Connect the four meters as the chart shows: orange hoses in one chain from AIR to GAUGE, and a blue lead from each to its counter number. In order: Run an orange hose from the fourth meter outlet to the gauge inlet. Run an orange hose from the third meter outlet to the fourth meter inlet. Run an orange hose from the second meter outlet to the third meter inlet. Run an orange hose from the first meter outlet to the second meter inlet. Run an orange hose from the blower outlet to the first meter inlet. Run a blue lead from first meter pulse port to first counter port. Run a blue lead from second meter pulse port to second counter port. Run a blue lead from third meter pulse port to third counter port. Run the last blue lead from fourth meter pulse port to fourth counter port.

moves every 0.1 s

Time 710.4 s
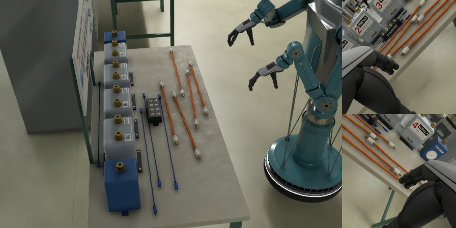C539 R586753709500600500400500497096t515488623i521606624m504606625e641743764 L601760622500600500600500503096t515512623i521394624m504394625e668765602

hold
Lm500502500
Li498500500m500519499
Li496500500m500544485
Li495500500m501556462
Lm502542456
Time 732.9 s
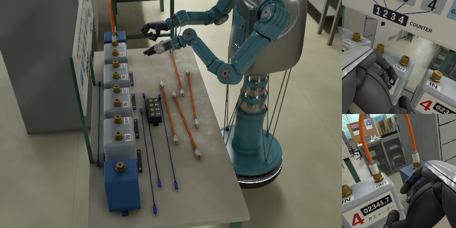C539 R460748716445552435421492561022t517522606i517573607m506544574e562743776 L466742674430551550560504580022t517479606i517427608m506456574e560739617

hold
hold
R508503500507498498500 L508504489494503496500t500499500i500501500
R516506499513496495500 L517508477488505493500
R520507498516494494500 L521509472485506492500t500494499i501506498m500500499
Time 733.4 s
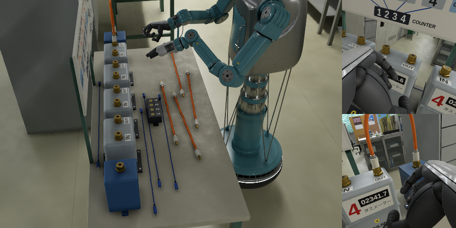C539 R464749715448560439419489557022t517522606i517573607m506544574e562742778 L470744670435559548563508577021t517478606i517428608m506456574e561739612

R520507499517494494500 L520510473484507491500t500498500i500502500m500500501e504493469
R519508499517494494500 L519510474484507491500t500497500i501504499m499500500e503491469
R519508499516494494500 L519509473485506491500t501490497i502510496m500500498e504491471
R519507498516495494500 L520510473485506491500t500500501i500500501m500500501
R520507498516495494500 L520510474484507491500t501495499i501506499m500500499
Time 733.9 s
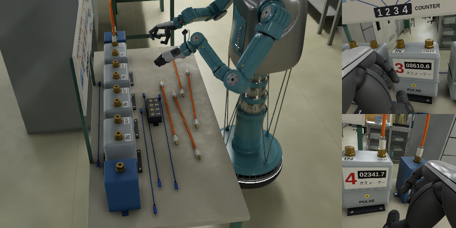C539 R476754715462582457412481543022t517522606i517573607m506544574e560739782 L482750653452581533575518564010t517471605i518435606m506457573e564735596

R520508498517494494500 L520510474484507491500t500505502i499495503m500500502
R519509498517494494500 L519510474485506491500t500503501
R519508498516495494500 L519510474485506491500m500500501
R519508498516495494500e491498497 L520511474485506490500e505487478
R519508498516494494500 L520511474485507490500
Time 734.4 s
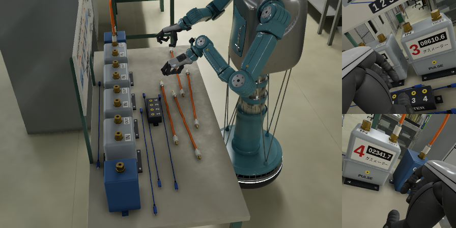C539 R487759715474595481406480528022t517522606i517573607m506544574e556738781 L494756639470595513585520549015t517474606i517432608m506457574e568730585

R519509498517494494500 L519510474485507491500
R520509497517495494500 L520511474484506491500
R520509497516495494500 L520511474484506491500
R520509498516494494500 L520512474485506491500
R520510497516494494500 L520512475485506491500
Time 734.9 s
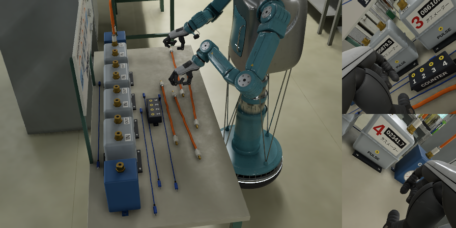C539 R498764715485598508402484512022t517522606i517573607m506544574e553739777 L505762624486598489593517533015t517474606i517432608m506457574e572725576

R519509497517495494500 L520512475485506491500e507488486
R519510498517495494500 L520511474485507491500
R520510498516495494500 L520511474485507491500
R520510497516495494500 L520512475485506491500
R519511497516495495500e507511482 L520514475485506491500
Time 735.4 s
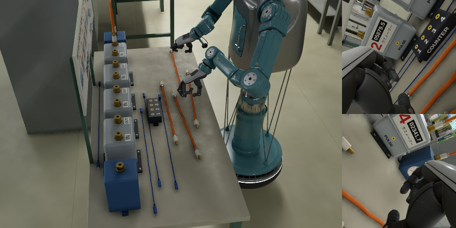C539 R508769715492593537400492499022t517522606i517573607m506544574e551740769 L516768610499593463598508518015t517474606i517432608m506457574e577719569

R518514497515495495500e525519478 L519516476485506492500
R517520498513496495500e534520480 L516521480487505493500
R514527499510496496500e533516485 L513528484490504494500
R508536500507497497500e534513488 L509537489494502496500
R505540500504499499500e530510491 L505540494497501498500
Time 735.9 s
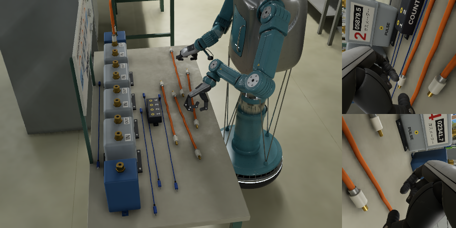C539 R515783715496584553400500491022t517522606i517573607m506544574e566749760 L524783600505584447599500510015t517474606i517432608m506457574e581720568

R503527499502499500500e517505495 L503527498498501499500
R501510500
hold
L500500500
R500503499 L500503500
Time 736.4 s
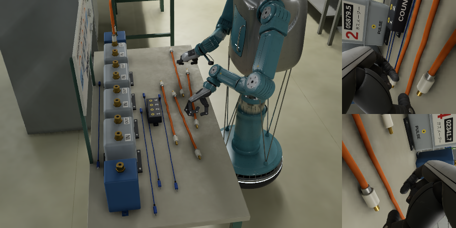C539 R516788715495584554400500491022t517522606i517573607m506544574e571750759 L524788600505584445600500509015t517474606i517432608m506457574e582722569

R501517498500501500500 L500517500501501500500
R502531498499502500500 L499531501501503500500
R502532498 L499533501
R501525499 L500526500
R501514499 L500514500500501501500
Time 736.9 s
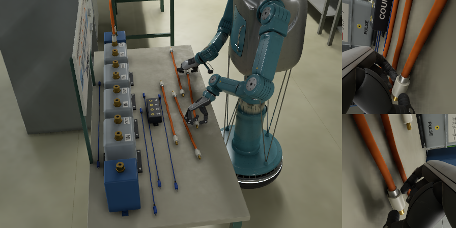C539 R517801715496584554400500492022t517522606i517573607m506544574e573751757 L524801600504584446600500507015t517474606i517432608m506457574e582727573

hold
R500500500
Rt500502500i500497500 Lt500497500i500503500
Rt500505500i500495500 Lt500495500i500505500
Li500505500
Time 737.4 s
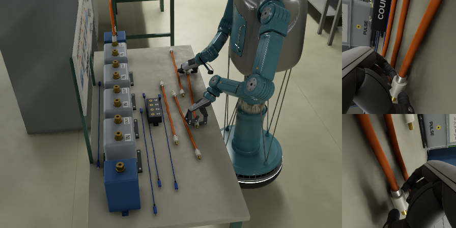C539 R517801715496584554400500492017t517524606i517569607m506544574e573751757 L524801600503584446600500506010t517471607i517435608m506457574e583727573

Ri500495500 Li500505500
Ri500495500 Lt500501500i500501500
Rt501501500i501495500 Lt500497498i501506497m500500499
Rt501502500i501495500 Lt501491495i502511494m500500497
Rt501503500i501495500 Lt502486493i503514492
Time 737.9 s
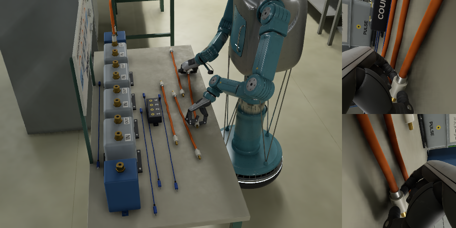C539 R517801715496584554400500492011t518528606i518563608m506544574e573751757 L524801600503584446600500506007t517470605i518438607m506457572e583727573

Rt500504500i500495500 Lm500500497
Rt500502499i500498499 Lt502485494i503515493m500500497
Rt500508497i501493496m500500498 Lt501486494m500500497
Rt501513494i503488492m500500497 Lm500500497
Rt501514494i503486492m500500497 Li501515492m500500497
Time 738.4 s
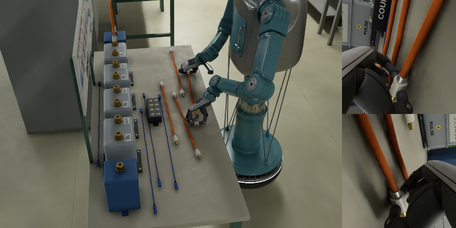C539 R517801715496584554400500492008t518530606i519561608m506544572e573751757 L524801600503584446600500506006t517468606i521438608m506457568e583727573

Rt502515493i503484491m500500497
Rm500500497 Lm500500497
Rm500500497
Rm500500497
Lt504487494i496515491m500499498
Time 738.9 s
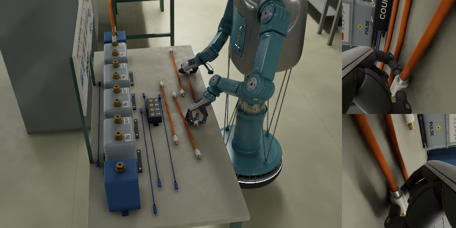C539 R517801714496584553400500492007t518531606i518562608m506544567e573751757 L524801600503584446600501506005t516468606i525439608m506457565e583727573

Rm500500497
hold
R499501501m500500497
Lt504487493m500499499
hold
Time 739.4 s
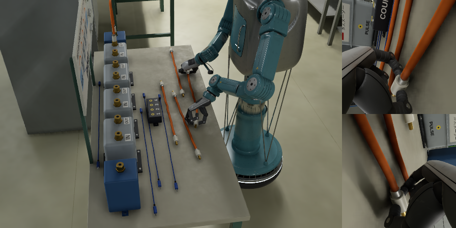C539 R517801715496584553400500492007t518531606i518562608m506544563e573751757 L524800600502584446600501506005t517468606i526439608m506455563e583727573

R499500500m500501499
Lt505487493i495516490
hold
L501503500500500499500
Li498516491
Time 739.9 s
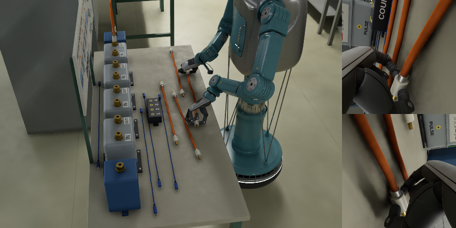C539 R516801715496584553400500492008t518531606i518562608m506545563e573751757 L524801600503584446600501506006t520468606i522438608m506455562e583727573

hold
hold
L501501501
hold
R500493500497500501500t501516492i504482490 L500494502503500501500t502485493i498517490e499494495
